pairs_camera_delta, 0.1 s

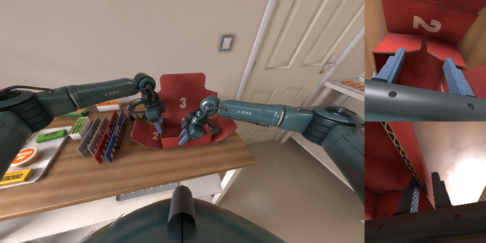R -4 82 542, -50 67 55, 9 67 -74, 22. L -102 15 569, 14 72 68, -9 -68 73, 62. Base. Head 0 42. Camera 475, 0 -74 -67

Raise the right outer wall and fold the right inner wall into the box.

R: position x=+1 y=-3 z=-3 rotation rx=+0.0 ry=+0.1 rz=+0.1 | L: position x=+0 y=+8 z=+3 rotation rx=-0.7 ry=-0.2 rz=+0.3 grip=+1 | base forward=+0 left=+0 turn_left=+0.0
